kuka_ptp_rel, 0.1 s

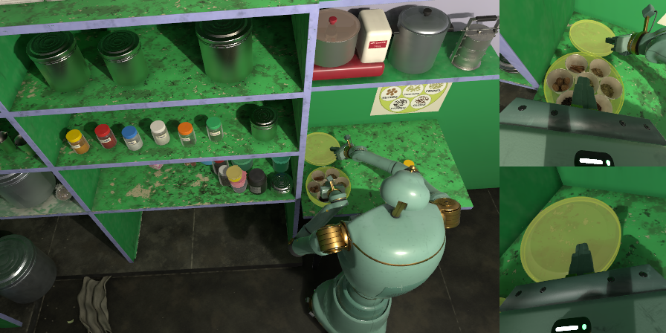R joints 65 10 -73 49 51 -29 -151, 717 -34 31, 72 40 -57, 47 -88 -3, 0. L joints 23 21 -46 139 30 -117 -99, 435 103 144, 81 -9 -58, -12 -99 0, 0. Torso joints 367. Base. Camera -518 609 1800, 57 -7 -82, -21 -98 -6

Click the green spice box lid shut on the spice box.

R: PTP_REL {A1 0.02, A2 -0.01, A3 -0.02, A4 -0.05, A5 0.05, A6 0.03, A7 -0.04}
R: GRIP(0.4)
L: GRIP(0.6)
